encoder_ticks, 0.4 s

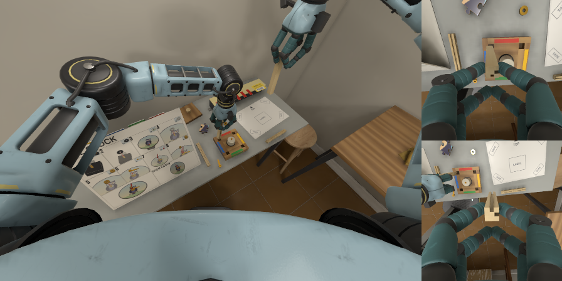R joints 111 38 -90 76 -77 106 -74, 533 -222 424, 0 0 -100, 41 -91 0, 10, tips 19 -13 131, 19 14 130, -19 6 128, -19 -6 128. L joints 92 2 -106 75 -86 74 6, 478 -53 181, 4 0 -100, 41 -91 2, 10, tips 19 13 131, 19 -14 130, -19 -6 128, -19 6 128. Torso joints 786. Base. Head 0 60. Camera 122 -2 669, 50 0 -87, 0 -100 0
3306,2485,1024,2916,1169,3254,1202,10,19,-13,131,19,14,130,-19,6,128,-19,-6,128,3093,2073,846,2897,1067,2896,2121,10,19,13,131,19,-14,130,-19,-6,128,-19,6,128,786,0,0,2048,2047,2732

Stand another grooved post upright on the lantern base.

3306,2485,1024,2916,1169,3254,1202,0,19,-1,126,19,-5,122,-19,-4,123,-19,4,123,3088,2072,844,2895,1063,2890,2122,0,19,4,128,19,1,124,-19,0,125,-19,0,125,786,0,0,2048,2048,2732
